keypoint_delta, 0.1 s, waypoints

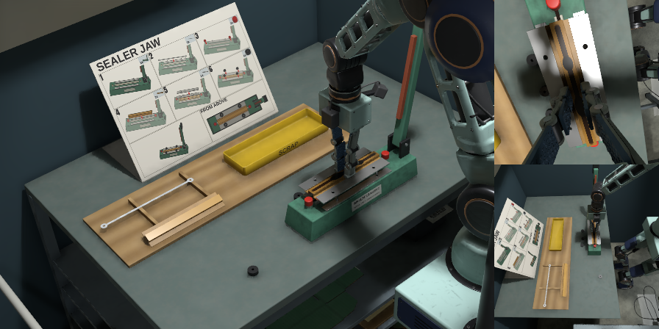R 130 1045 1317, 0 100 0, 62 0 -78, 16. Base. Camera 1151, -5 61 79, 100 8 0

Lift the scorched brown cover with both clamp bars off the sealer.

R458484478504500495495501507 B500500500
